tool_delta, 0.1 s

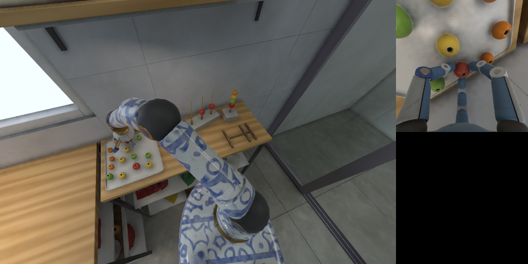R -384 666 427, -28 93 23, -73 -36 59, 31, tips 0 -23 147, 21 12 147, -21 12 147. Base. Camera 697, 0 81 58, 100 0 0

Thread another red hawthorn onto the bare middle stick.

R500500500500500500483t500504500i496498500m504498500 B500500500
